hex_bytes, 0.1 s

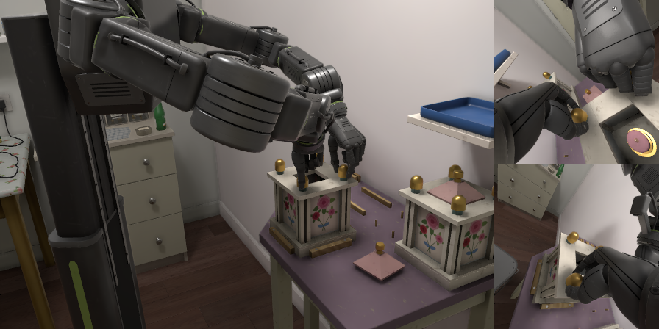R 92 382 832, 0 100 -3, 10 3 99, 10, tips 13 24 104, 14 58 105, 5 36 60, -8 33 54, -18 33 49. L 187 382 876, -1 100 3, -50 -3 87, 12, tips 13 -23 104, 12 -59 105, 5 -36 61, -8 -33 55, -18 -33 49. Base. Camera 555, -2 37 93, 100 6 0

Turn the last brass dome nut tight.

7FF8047F57EB8017ADFFF8008497E18097B27DF8007FF7EE8007FF7ED8007FE7F17FE7F97FB8137FA7B1DD47FB7E77FA800800800800800800800800800800800800800800800
